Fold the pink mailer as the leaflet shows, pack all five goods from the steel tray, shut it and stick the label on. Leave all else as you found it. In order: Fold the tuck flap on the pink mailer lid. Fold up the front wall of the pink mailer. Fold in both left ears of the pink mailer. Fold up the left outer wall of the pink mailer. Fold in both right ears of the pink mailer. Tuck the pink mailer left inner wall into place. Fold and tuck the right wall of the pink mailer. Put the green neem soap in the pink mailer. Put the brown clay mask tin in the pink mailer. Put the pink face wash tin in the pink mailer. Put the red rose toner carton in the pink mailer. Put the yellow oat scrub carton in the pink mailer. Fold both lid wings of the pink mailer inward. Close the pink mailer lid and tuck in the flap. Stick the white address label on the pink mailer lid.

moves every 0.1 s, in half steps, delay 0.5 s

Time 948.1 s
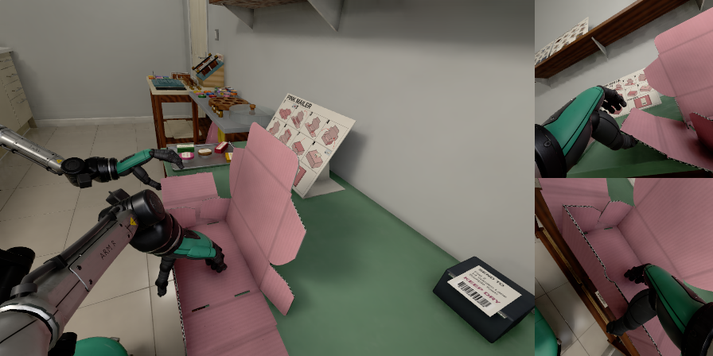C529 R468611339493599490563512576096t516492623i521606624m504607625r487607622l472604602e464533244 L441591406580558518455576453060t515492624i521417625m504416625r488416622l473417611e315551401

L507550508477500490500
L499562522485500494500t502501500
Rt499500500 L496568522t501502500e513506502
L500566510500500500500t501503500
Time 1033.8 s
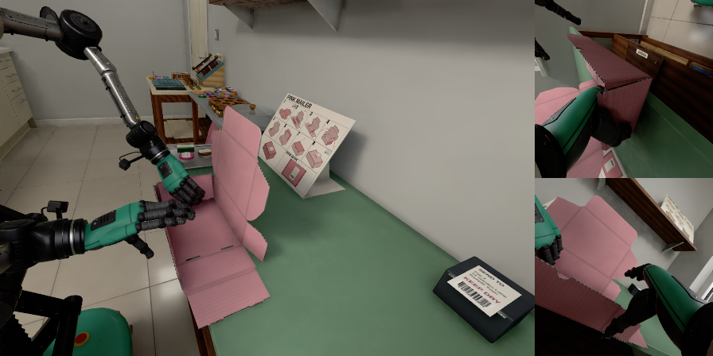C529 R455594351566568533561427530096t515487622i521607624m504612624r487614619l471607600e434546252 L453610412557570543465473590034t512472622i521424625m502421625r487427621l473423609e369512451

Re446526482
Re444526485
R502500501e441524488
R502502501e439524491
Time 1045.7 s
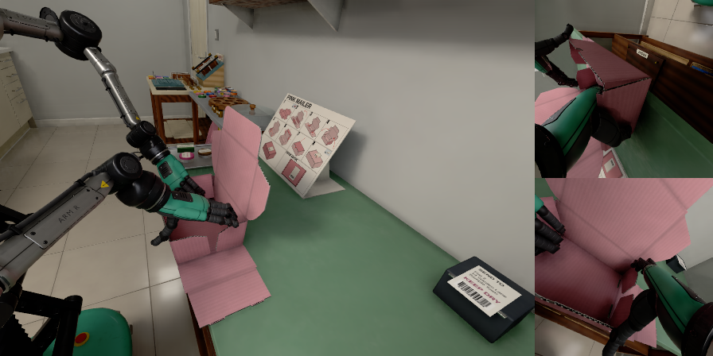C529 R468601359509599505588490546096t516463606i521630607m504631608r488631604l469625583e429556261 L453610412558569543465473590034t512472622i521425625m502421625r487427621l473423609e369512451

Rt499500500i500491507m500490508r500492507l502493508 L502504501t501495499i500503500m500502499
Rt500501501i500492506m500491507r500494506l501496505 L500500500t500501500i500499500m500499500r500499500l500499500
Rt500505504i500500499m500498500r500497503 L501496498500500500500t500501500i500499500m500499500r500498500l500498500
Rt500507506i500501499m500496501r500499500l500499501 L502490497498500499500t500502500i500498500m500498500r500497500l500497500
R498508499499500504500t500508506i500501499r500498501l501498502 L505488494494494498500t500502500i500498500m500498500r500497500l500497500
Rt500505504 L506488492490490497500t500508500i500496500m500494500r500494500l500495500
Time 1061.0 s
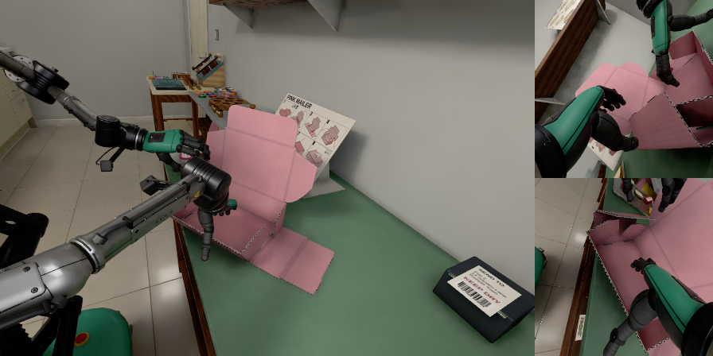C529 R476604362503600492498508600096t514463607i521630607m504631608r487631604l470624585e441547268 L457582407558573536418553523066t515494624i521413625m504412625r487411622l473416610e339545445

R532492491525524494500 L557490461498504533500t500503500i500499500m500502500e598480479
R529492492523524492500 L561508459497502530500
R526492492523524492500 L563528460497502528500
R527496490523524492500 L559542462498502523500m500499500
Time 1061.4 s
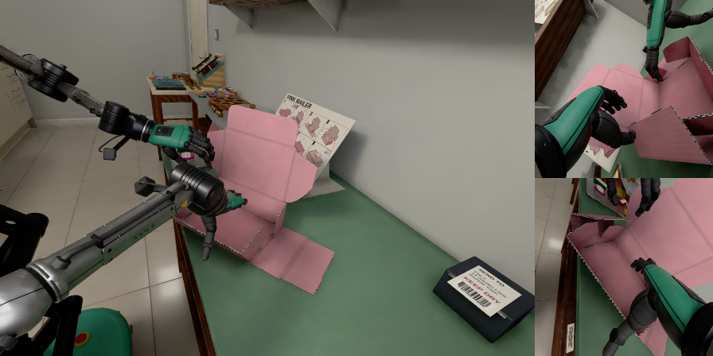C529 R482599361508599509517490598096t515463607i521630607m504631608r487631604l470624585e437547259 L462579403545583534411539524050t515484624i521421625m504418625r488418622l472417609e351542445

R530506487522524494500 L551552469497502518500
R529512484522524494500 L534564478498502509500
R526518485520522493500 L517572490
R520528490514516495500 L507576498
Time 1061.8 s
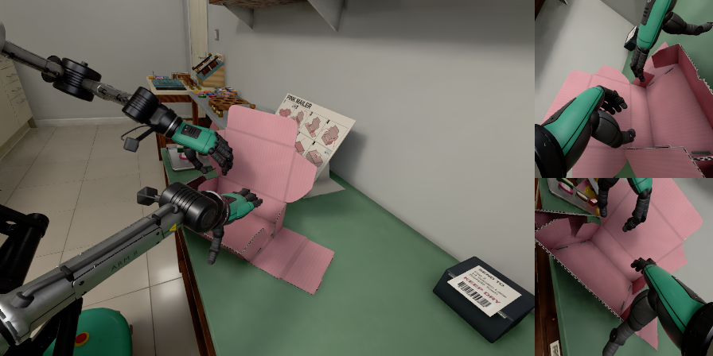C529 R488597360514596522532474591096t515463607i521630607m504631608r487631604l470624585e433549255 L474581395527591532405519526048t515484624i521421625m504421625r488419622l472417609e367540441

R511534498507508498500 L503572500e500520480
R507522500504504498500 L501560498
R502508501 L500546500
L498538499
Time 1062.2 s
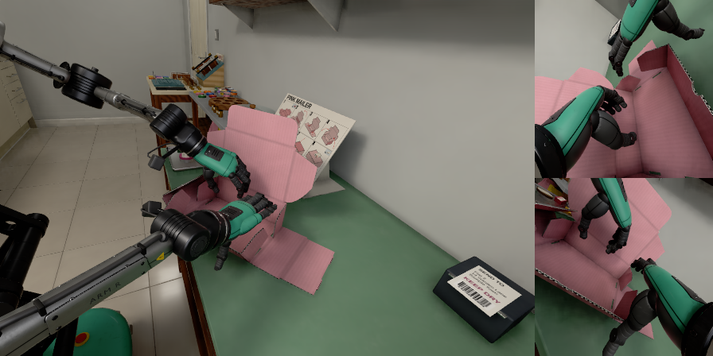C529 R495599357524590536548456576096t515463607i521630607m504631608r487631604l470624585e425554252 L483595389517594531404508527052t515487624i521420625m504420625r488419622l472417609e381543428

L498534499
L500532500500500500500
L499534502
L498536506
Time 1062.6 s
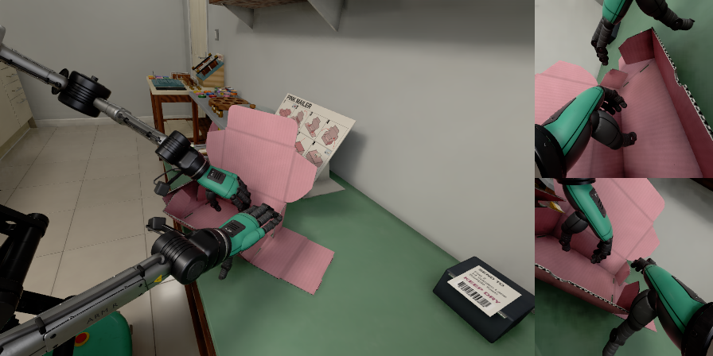C529 R497604357527588539550453572096t515463607i521630607m504631608r487631604l470624585e424556254 L484607389517593531404509527052t515487624i521420625m504420625r488419622l472417609e381546425

Lt506497501
Lt509497501
Lt510497502
Lt512496502
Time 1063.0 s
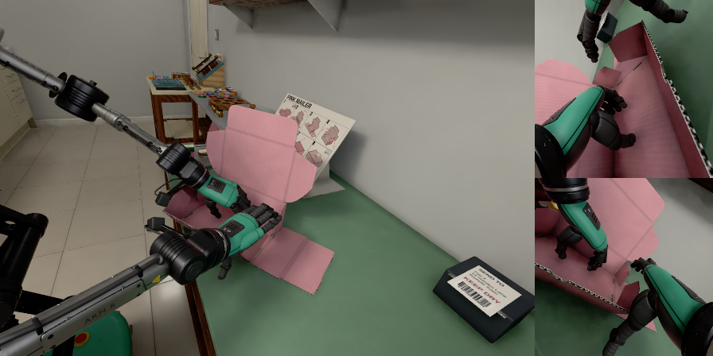C529 R497603356527588539550452572096t515463607i521630607m504631608r487631604l470624585e423556254 L484612387518593531404509527054t510489624i521420625m504420625r488419622l472417609e381548422

Lt513496502
R506502502 Lt513496501
R509504504 Lt514496501
Lt515495501
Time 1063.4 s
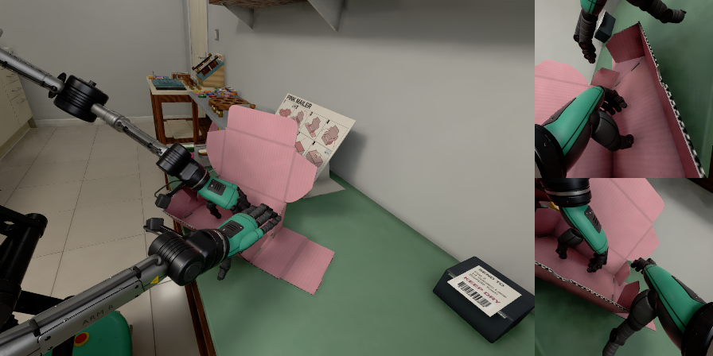C529 R497604356527588539550452572096t515463607i521630607m504631608r487631604l470624585e423556254 L484612387516593532404507527054t509489623i521420625m504420625r488419622l472417609e382548421

Lt516495501
Lt516495501
Lt517494500
R508504506 L497532510
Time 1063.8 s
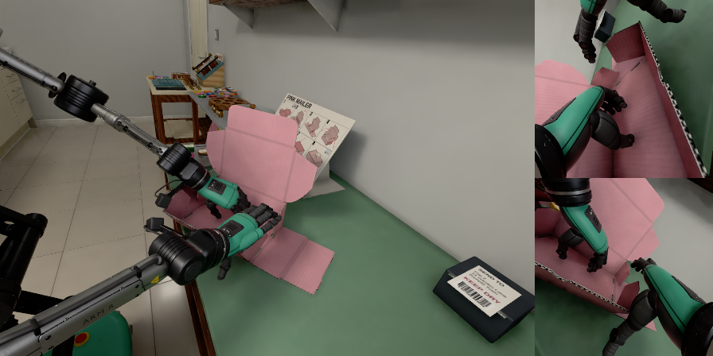C529 R497604356527588539550452572096t515463607i521630607m504631608r487631604l470624585e423556254 L484612387516593532404507527053t510488624i521420625m504420625r488419622l472417609e382548421

R512506517 L497528510t517494500
R520506527 L498524509t517494500
R522500531499500502500 Lt517495500
R523492532496500502500t499500500 L498524506t517495500
R522492531490500507500
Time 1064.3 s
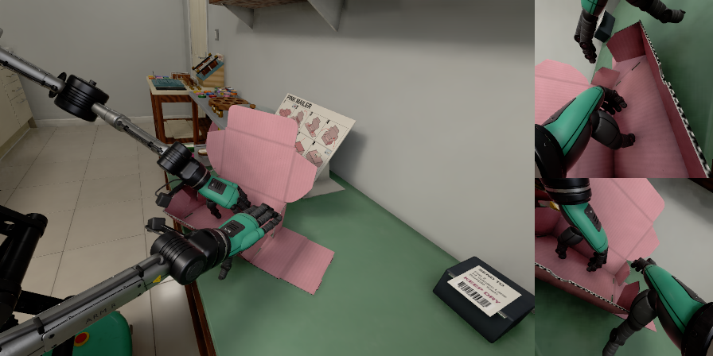C529 R497604357527588539550452572096t515463607i521630607m504631608r487631604l470624585e424556255 L484612387516593532404507527053t512488624i521420625m504420625r488419622l472417609e382548421

R520494530483500512500
R516494525478500516500t499500499
R512496514477502518500
R508498506484502511500
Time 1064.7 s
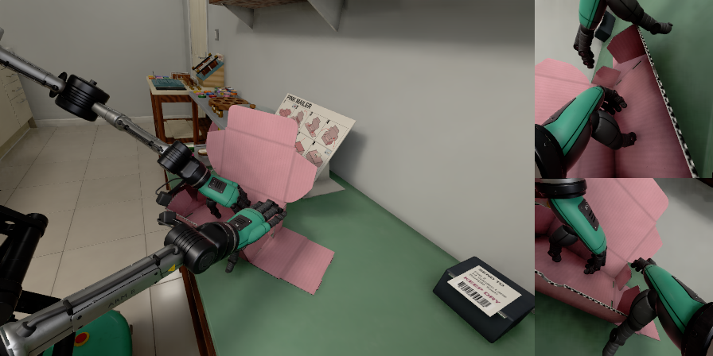C529 R501603363526589538550454573096t515463607i521630607m504631608r487631604l470624585e427557261 L484612388516593532404507527052t515487624i521420625m504420625r488419622l472417609e382548422

Rt501501500
hold
hold
Rt501501501
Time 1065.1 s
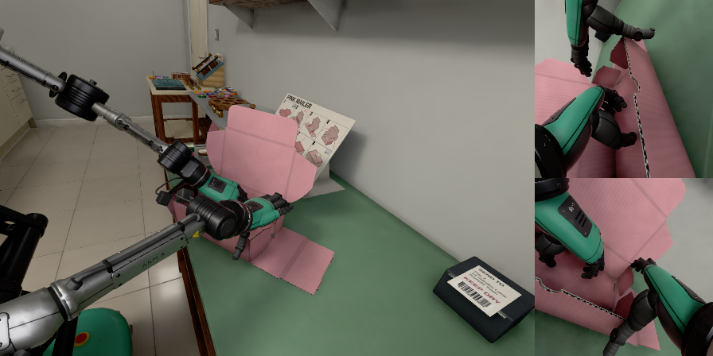C529 R503602367517596524554471579096t514463606i521630607m504631608r487631604l470624585e433556270 L484612388516593532404507528052t515487624i521420625m504420625r488419622l472417609e382548422

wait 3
R503504500496500505500t501500500 Lt515494500
R503506500494500505500
R503506502492500504500
R503506502492500504500
R503504502495500504500t500500501 Lt514495500
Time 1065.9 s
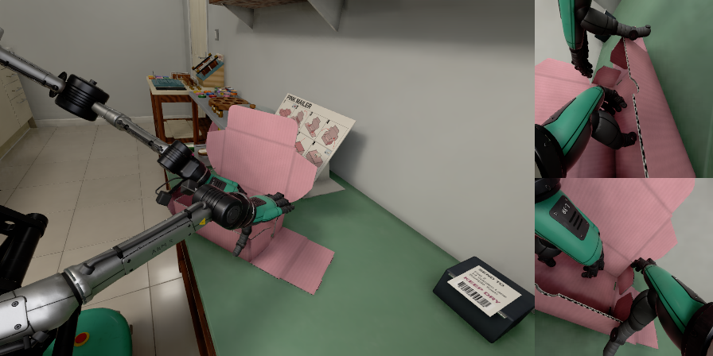C529 R503602367516596522555473579096t515464606i521630607m504631608r487631604l470624585e434556270 L484612388516593532404507528052t515487624i521420625m504420625r488419622l472417609e382548422

hold
hold
Ri500497503m500497503r500497503l501497504
R503504500i500492507m500491507r500491507l502495506
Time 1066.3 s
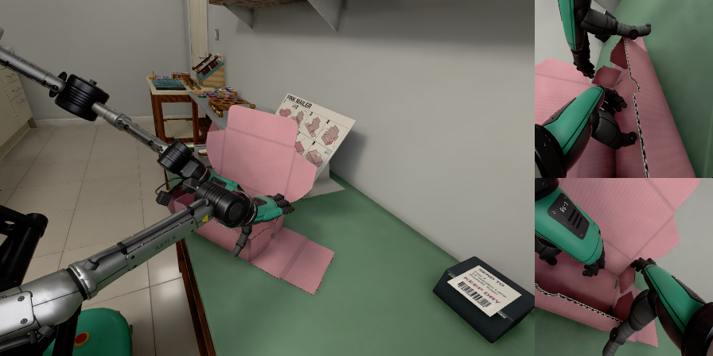C529 R503603367513598518556478580096t515464606i521630607m504631608r487631604l470624585e435555271 L484612388516593532404507528052t515487624i521420625m504420625r488419622l472417609e382548422

Rt500504502i500498501m500499500r500494505l501497503
Rt500505504i500500499m500500499
Rt500507505i500500499m500499499r500498502l500499501
Rm500498501
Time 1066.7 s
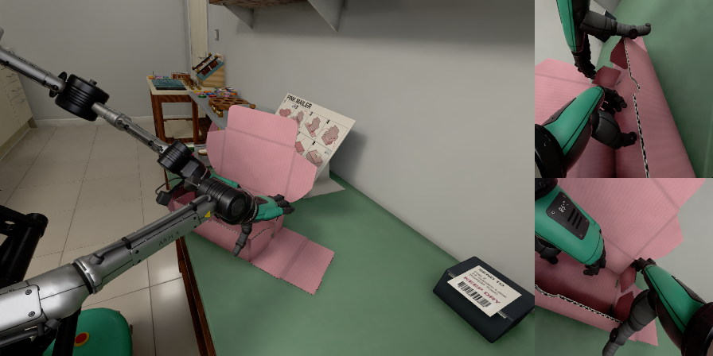C529 R503603367512598516556480581096t515464607i521630607m504631608r487631605l470624585e435555272 L484612388516593532404507528052t515487624i521420625m504420625r488419622l472417609e382548422

R503504500
Rt500503502
R503504500 Lt513495500
hold
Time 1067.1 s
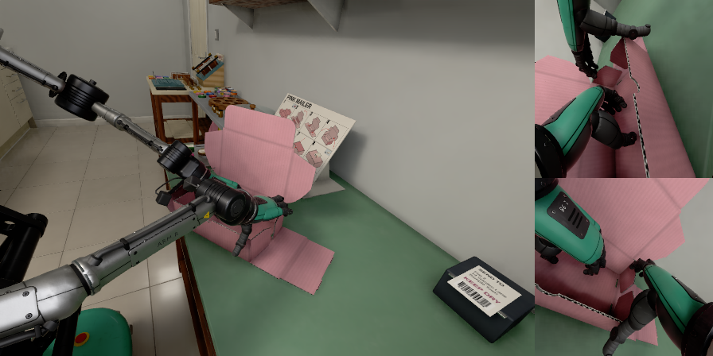C529 R503603367512598516556480581096t515467610i521626609m504628610r487624610l471620589e435555272 L484612388516593532404507528052t515487624i521420625m504420625r488419622l472417609e382548422

hold
hold
hold
Lt512495500
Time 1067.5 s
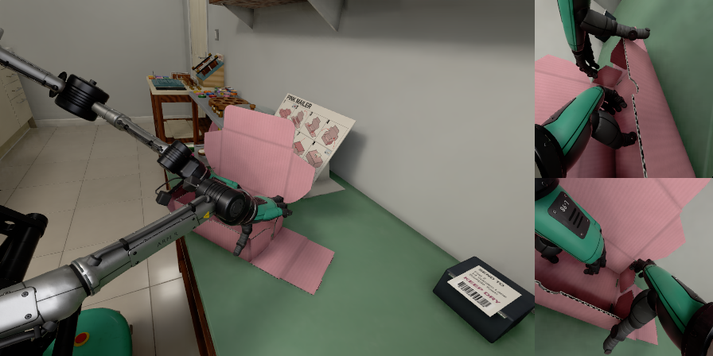C529 R503603367512598516556480581096t516471612i521625610m504627610r488622612l471619591e435555272 L484612388516593532404507528052t515487624i521420625m504420625r488419622l472417609e382548422

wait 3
Lt512495500
hold
Lt511495500
R503506500502500501500
R501510498503500500500
R501514496504500498500
R501516496505500496500
R501516496505500496500 Lt511495500
R501516496504500498500
R501514496503500500500
hold
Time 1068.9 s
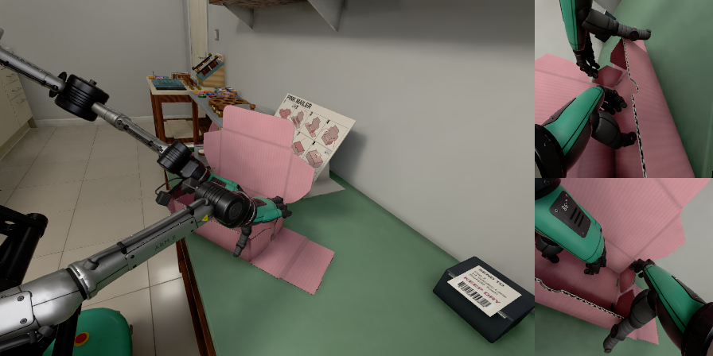C529 R503604366513598518556478580096t516471612i521625611m504627610r488622612l471619591e434555271 L484612388516593532404507528052t515486624i521420625m504420625r488419622l472417609e381548422

hold
hold
L504502501500500500500t511496500
hold
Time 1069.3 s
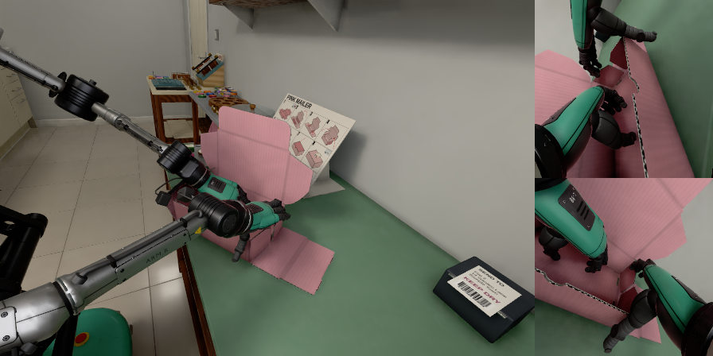C529 R502605365516596522555473579096t516472612i521625611m504628610r488622612l471619591e432556268 L484612388516593532404507528052t514486624i521420625m504420625r488419622l472417609e381548422

Lt507498500
Lt502498500
Lt501498500
Rt499501501i500499501 L502500501500500500500t500499500
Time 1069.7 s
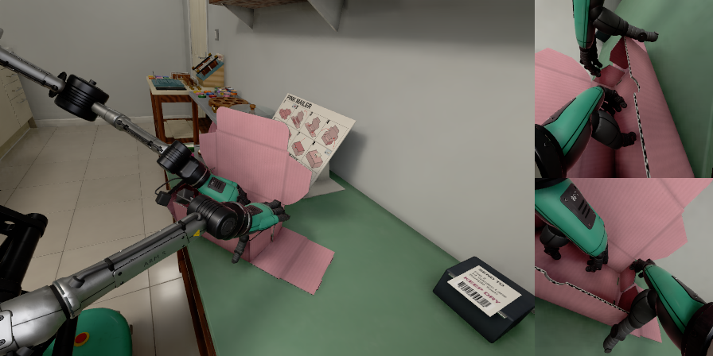C529 R502606365516596522555473579096t515472612i521625611m504628610r488622612l471619591e432556268 L484612388515593532404506528050t518485624i521420625m504420625r488419622l472417609e382547422

Rt499502502m500497502 Lt499500500
Rt500501500m500498501 Lt497501500
Rt500501500m500497502r500499500 Lt495502500
Rt500502501i500499501r500499501l500499501 Lt495502500
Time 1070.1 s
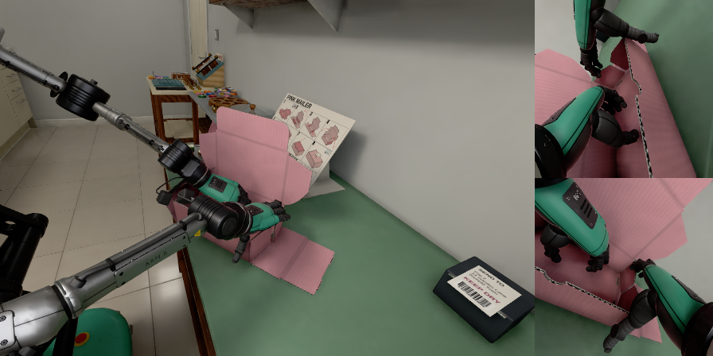C529 R502606365516596522555473579096t516472612i521625611m504628610r488622612l471619591e432556268 L484611388516593532404507528050t521485624i521420625m504420625r488419622l472417609e382548422

Rm500496503 Lt496502500m500499500r500499500
R502508501t500503502i500498501 Lt498505500i500497500m500497500r500497500l501498500
R500510503500500500500t500503502i500498501
R502512504t500500501i501500500 L499490502497498498500t500503500
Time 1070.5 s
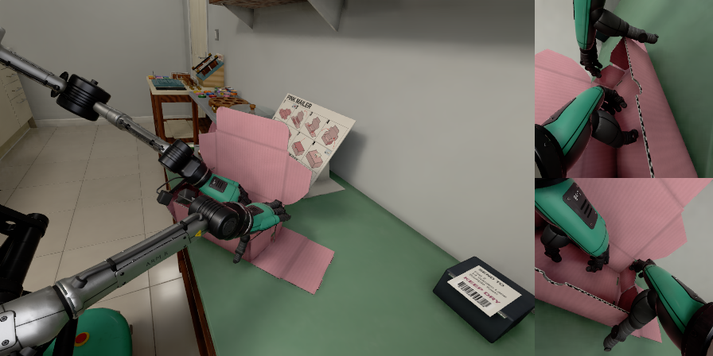C529 R502606365516596522555473579096t515472613i521624611m504628610r488622612l471619591e432556268 L484611388516593532404506528050t519485625i521420625m504420625r488419622l472417609e382547422

R502514504502498501500t500501500r500499500 L495472504496498495500m500499500l500498500
Rt500502501i500499501m501496503l501499501 L492448504496496495500
Rt500501500r500498501l501498502 L490426503499494494500
Rt500501501i500498502m501494504r500498502 L485416504500492490500
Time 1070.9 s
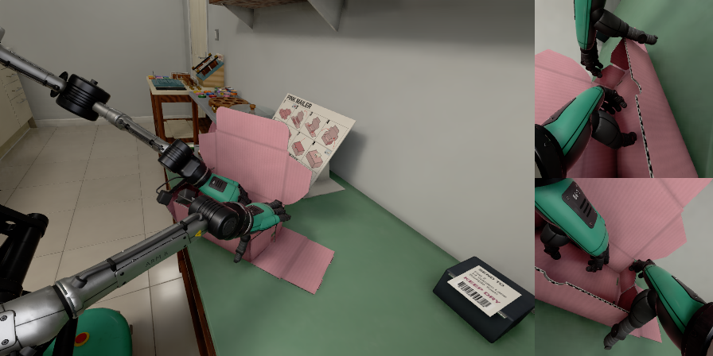C529 R503606365516596523555472579096t515475615i521622612m503628610r488622613l471618592e432556268 L484611388516593532404507528055t515488625i521418625m504418625r488418622l472416609e382547422

Rr500498502l500498502 L478416506498490486500
R500510500496500502500i500499501 L466434512496484482500e466498532
L456454519497480478500e453508532
Rr500499500 L448468523498478473500e442518527
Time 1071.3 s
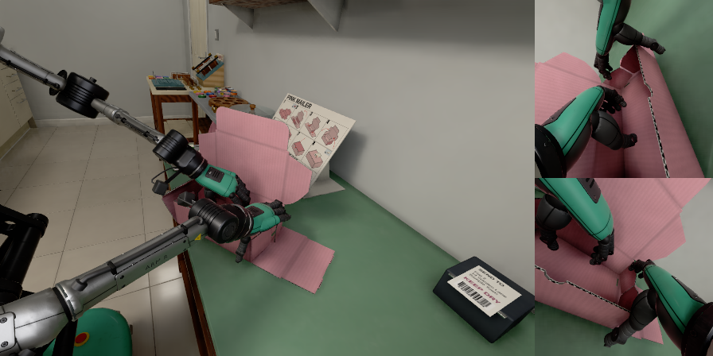C529 R503606366517595525554470578096t515476616i521622613m503628611r488621613l472617592e432557268 L483603389518593530404511525058t515490625i521417625m504417625r488417622l473414609e380547425

L445474523497478470500e437520520
R497510500m500494504 L445476523496476469500
Rt500501500i500499500l500499501 L445478523494476471500
Ri500499501r500500501 L446488525496476472500
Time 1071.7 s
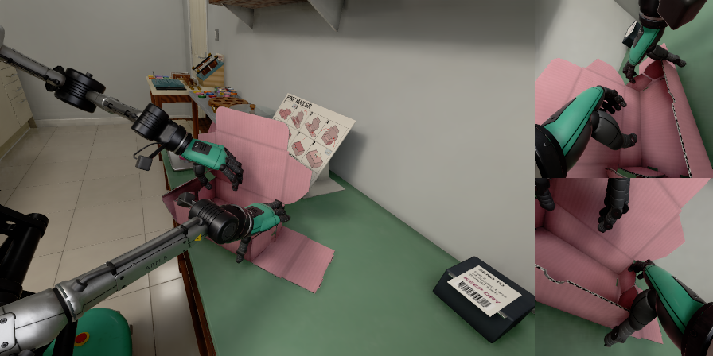C529 R503606366518595525554469578096t515476616i521620615m504627611r488619615l472615594e432557268 L477586390527591531404524515058t515490625i521417625m504417625r488417622l473414609e374545432

Rm501493504r500499501 L450502527496476472500
L451516528496476472500
Rt500501501i500499501 L451522528497476470500e454516495
Rt500502501 L451526528497476470500e459514494
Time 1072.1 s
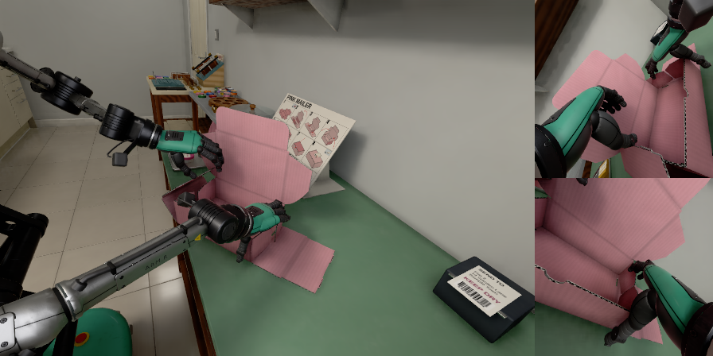C529 R503606366518595525554469578096t515477617i521620615m503627612r488618615l472615594e432557268 L465579395542584534411545498058t515490625i521417625m504417625r488417622l473414609e361549437

Rm501493504l500499501 L454528528497476470500
Ri500499500m501492504r500499501 L460534527496478475500
L466540522497482478500
Ri500499500 L479550514498488486500
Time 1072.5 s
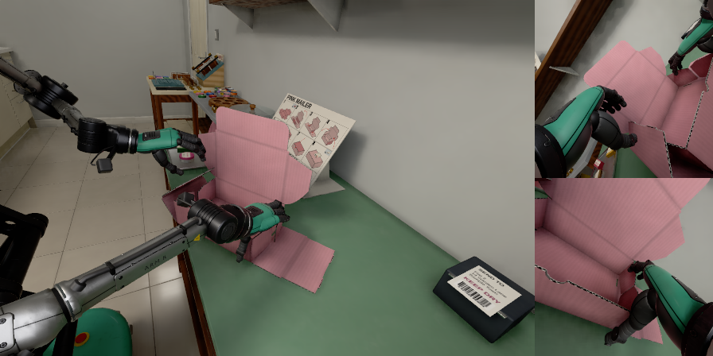C529 R503606366518595526554469578096t515478617i521619616m503627612r488617616l472614595e431557268 L453580402554574540427565480058t515490625i521417625m504417625r488417622l473414609e346554437

L494562508
Rm500492504 L513556500
L527540490
L532522487504504505500
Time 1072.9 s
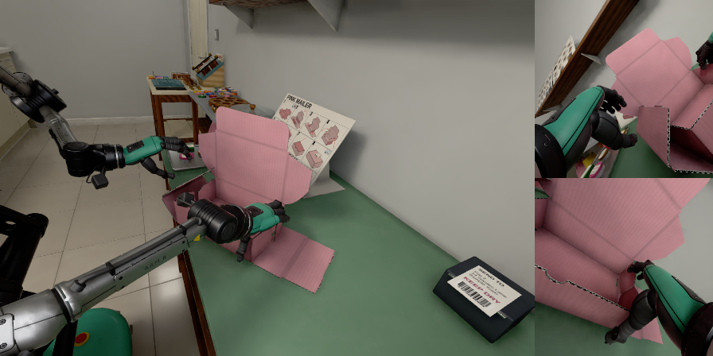C529 R503606366518595526554469578096t514479617i521618616m504627612r488616616l472613596e431557268 L445585407561564547443576469058t515490625i521417625m504417625r488417622l473414609e340556435

L532508487508512513500e526494502
L531496488512518521500
L528492493512520527500
L528492493514520528500
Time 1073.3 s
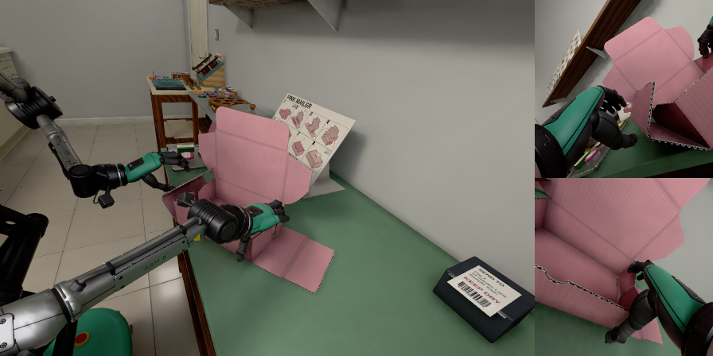C529 R503606366518595526554469578096t514480617i521617616m504627613r488616617l472613596e431557268 L446597408562561549448579467058t515490625i521417625m504417625r488417622l473414609e340561430

L526492492515522526500
L526494492518520526500
L526498492522518524500
L527502490525516524500
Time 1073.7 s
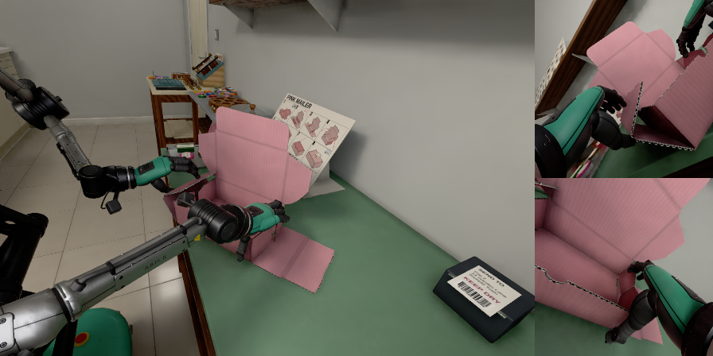C529 R503606366518595526554469578096t514480617i521617616m503627613r488616617l472613596e431557268 L452597405558566547434572479058t515490625i521417625m504417625r488417622l473414609e345559432

L526504492526514525500
L527502490526514525500e540488500
L529502492525512524500e540486500
L521502496518508516500
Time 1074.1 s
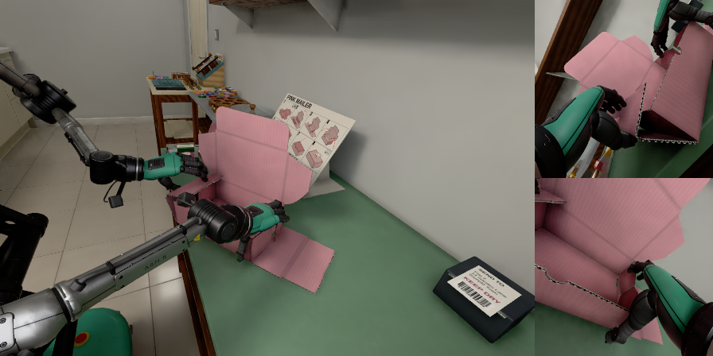C529 R503606366518595526554469578096t514480617i521617616m503627613r488616617l472613596e431557268 L457596403552570548421561497058t515490625i521417625m504417625r488417622l473414609e348556434

hold
Lt501499500
Lt501494500i500503500m500501500r500505500l500506500
L502502501500502500500t501490500i500505500m500502500r500506500l500507500
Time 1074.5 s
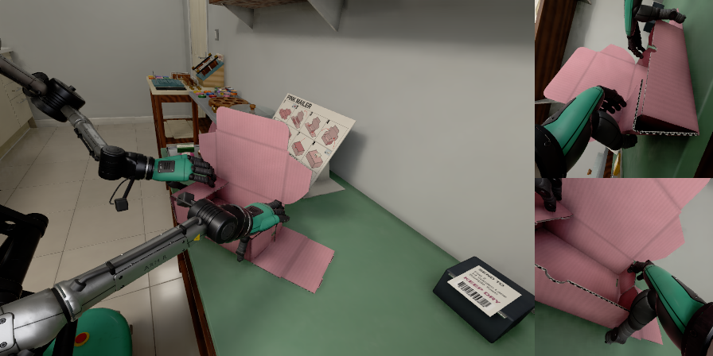C529 R503606366518595526554469578096t514480617i521617616m503627612r488616617l472613596e431557268 L462597402545569557412544517060t515491624i521417625m504417625r488417622l473414609e355554435

L503506502501508508500t501479498i500510499m500505499
L504510505506516519500t502468495i500515498m500508499
L504514508511522526500t502469493i500514498m500508499
L505516506510524527500t503472491i500518496m500512498r500501500l500501500
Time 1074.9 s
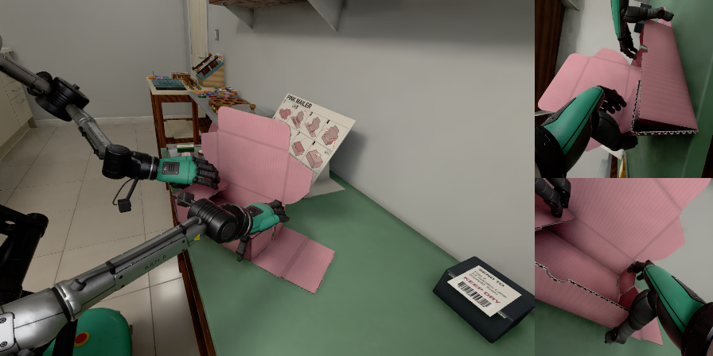C529 R503606366518595526554469578096t515480617i521617616m503627613r488616617l472613596e431557268 L464597402543567560410539521061t515493624i521417625m504417625r488417622l473415609e358553434

L504516508508522526500t503478493i500519496m500512498r500507500l500507500
R500512497 L501518508508520526500i500518496m500510499r500512500l500512500
Rt501501501 L500522510508518523500t501489497m500507499r500512500l500512500
Rr500504497l500504496 L499528514507516520500t502494499i499508498m500504500r500510500l500509500
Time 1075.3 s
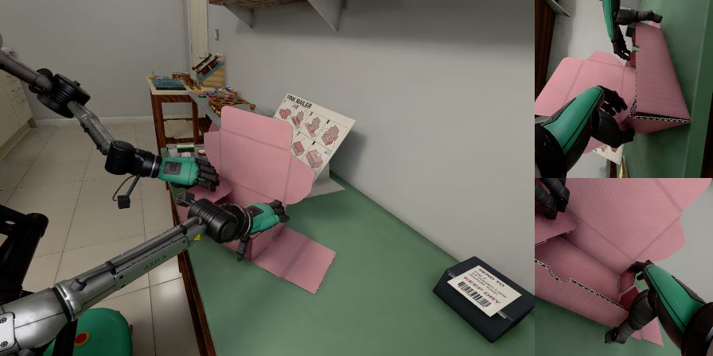C529 R503606366518595526554469578096t515480617i521617616m503627612r488616617l472613596e432557269 L464599403541570559409526532030t515471622i521429624m504425624r488422622l473420609e359550437

Rt500494497i500502499m501492504r500505496 L496528515504510515500t501500502i499504500m500501501l500506500
Rt500494497m501490505r500504497 L496522515501504508500t501505503i500501501m500499502l500503500
Rm501488506 L496516512t501508503i501500500m500499501
Ri500501500m501487507 Lt500509502i501500500m500499500
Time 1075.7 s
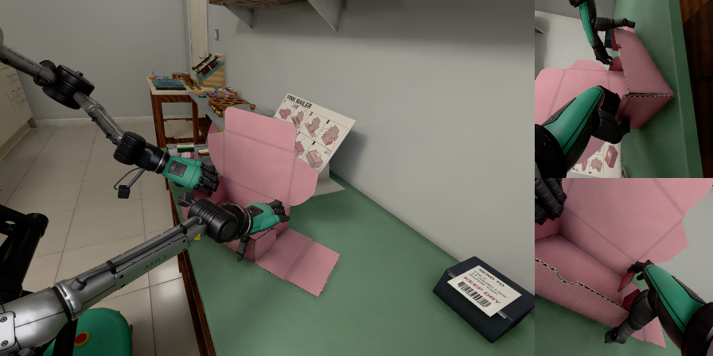C529 R503606366518595525554469578096t515480617i521617616m503628612r488616617l472613596e432557269 L464602404537573558411509546008t515460619i521438623m504436623r487431622l472429609e361545440

Rm501486507 Lt499509502i500496501m500497501r500496499l500496500
Rm501485507 Lt499508501i500494501m500494501r500495499l500492500
R502502501500500500500m501484507 L502500501500500500500i500494501m501494502r500493499
Rm501483507 Li500496500m501495501r500494500
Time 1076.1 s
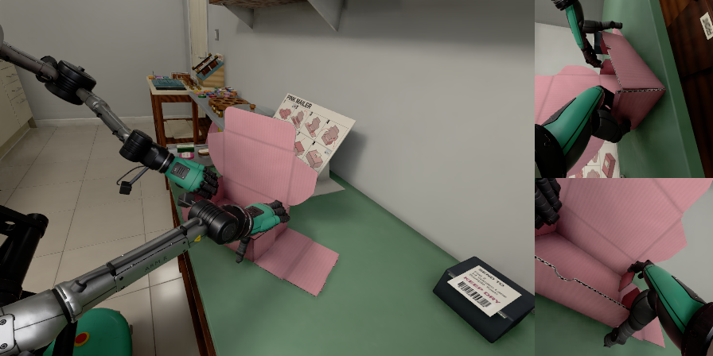C529 R503606366518595526554469578096t515475615i521619615m504627613r488620613l473614595e432557268 L464605405536574557415501552013t516464622i521437625m504436624r487438622l472437609e362543442

Rm500485505 Lm500499500r500497500
Lm500501500r500500501
Rm500487503 Li500502500r500501500
Li500503500m500502500
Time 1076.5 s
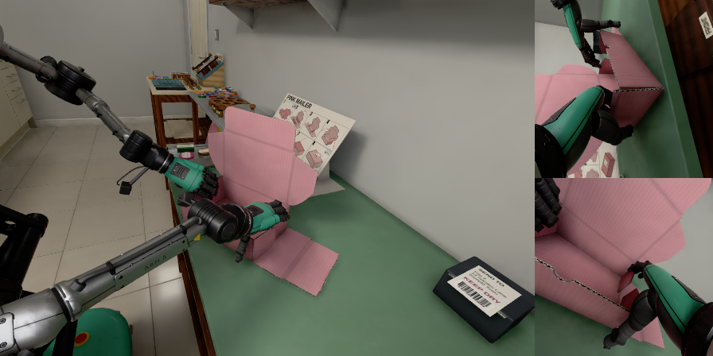C529 R503605367519594527554467578096t515474615i521619616m504623616r488620613l473614595e431557268 L463605406535574557415501552029t514474624i521430626m504431625r487433621l472430609e362543442

Lm500502499
Rm500490502 Li500504499
hold
Li500504499
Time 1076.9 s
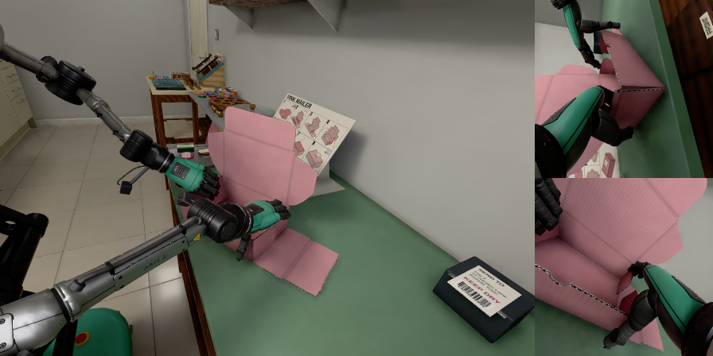C529 R504604367520594528553466577096t515474615i521619616m504619618r488620613l473614595e431557268 L464605406536574557415501552032t514475624i521427626m504429626r487430622l472429609e362543442

Rm501492502
Li500504500
Rm501493502
hold
